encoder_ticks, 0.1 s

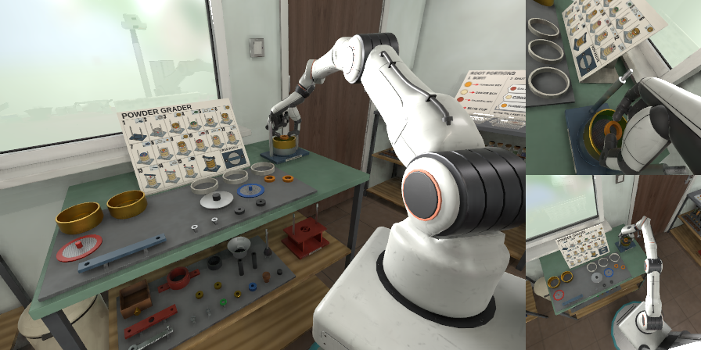R joints 42 54 47 11 85 -106, 696 -391 89, -3 1 -100, 86 51 -2, 16, tips 24 40 154, 25 91 156, 9 64 89, -15 60 80, -31 59 73. Torso joints 405. Base. Camera 56 403 392, 63 -64 -43, -73 -68 -6
2522,2663,2578,2179,3019,841,16,24,40,154,25,91,156,9,64,89,-15,60,80,-31,59,73,405,0,0,2048

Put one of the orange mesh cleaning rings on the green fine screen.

2521,2656,2590,2184,3009,839,1,25,46,152,26,85,154,9,63,89,-15,61,80,-30,59,73,405,0,0,2048
